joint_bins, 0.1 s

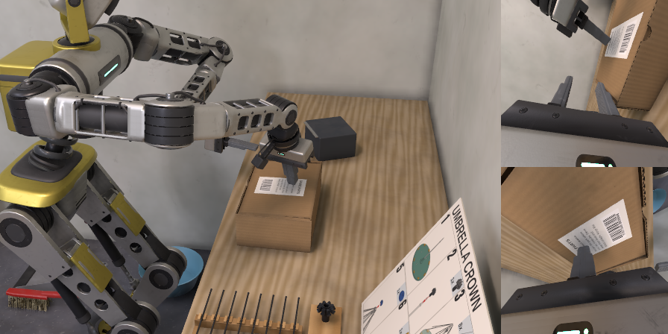R joints 95 14 -108 76 -76 56 -14, 522 21 109, 11 32 -94, -95 31 0, 0. L joints 61 48 -111 138 -40 -89 11, 411 119 157, 98 -15 -9, -9 2 -100, 44. Torso joints 321. Base. Camera 695 -1247 858, -18 85 -49, 98 20 -1

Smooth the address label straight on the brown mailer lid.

129 127 122 130 128 122 130 1 137 156 124 132 124 156 138 139 129 128 128 128
